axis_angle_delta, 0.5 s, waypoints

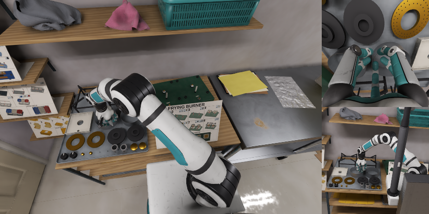R 514 448 110, 0 -1 -100, 87 49 0, 27, tips 0 -22 146, 20 -7 147, 13 17 147, -12 17 147, -20 -6 147. Base. Camera 16 180 896, 59 -8 -81, -14 -99 0

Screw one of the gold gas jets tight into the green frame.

position: -11.3 15.6 -3.2; rotation: 0.31 -0.05 -0.95 1.8; gripper: 2.7; thumb: 0.0 0.0 0.0; index: 0.0 0.0 0.0; middle: 0.0 0.0 0.0; ring: -0.1 0.0 0.0; little: 0.1 0.0 0.0
base: 0.0 0.0 0.0
